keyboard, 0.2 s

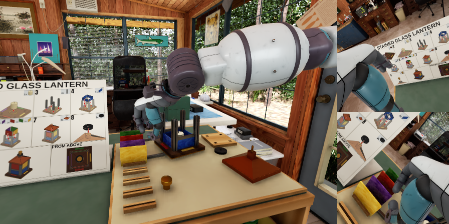R -69 216 523, -8 99 13, -62 -15 77, 8, tips 24 38 134, 27 79 135, 8 54 93. L -364 -37 259, 0 100 0, 57 0 -82, 119, tips 22 14 152, 30 -130 154, 6 -130 154. Base. Camera 311, 0 26 97, 100 0 0

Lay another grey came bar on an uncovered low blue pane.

R> d6 f5 w3 k1 e8 x1
